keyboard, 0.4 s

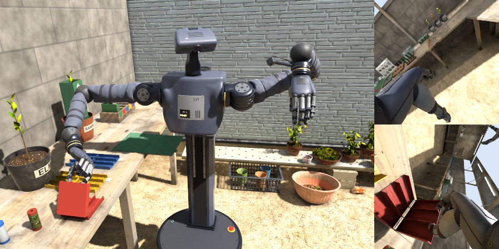R -430 562 822, -17 50 -85, 98 0 -20, 23, tips 14 19 124, 15 70 125, 7 44 71, -10 40 63, -21 40 57. L 360 337 860, 0 100 0, 22 0 98, 96, tips 15 12 123, 21 -106 124, 4 -106 125, -13 -107 122, -28 -104 102. Base. Camera 688, -1 39 92, 100 4 0

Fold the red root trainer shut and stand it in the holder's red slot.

R> d4 f13 w19 i1 x15
